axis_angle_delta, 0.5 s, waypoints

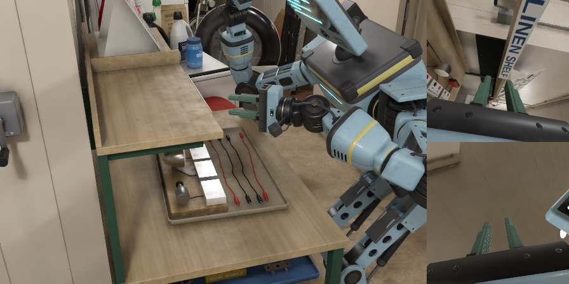R 393 -269 568, 3 57 82, -30 79 -53, 28. L 535 215 317, 83 -56 -3, 0 -5 100, 28. Base. Camera 803 1339 814, -16 -87 -46, -98 20 -2

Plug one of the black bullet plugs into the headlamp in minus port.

right position: 2.9 1.4 -0.6; rotation: 0.24 0.96 -0.15 21.4
left position: -0.8 1.0 -3.2; rotation: 0.05 1.00 -0.02 22.0
base: 0.0 0.0 0.0
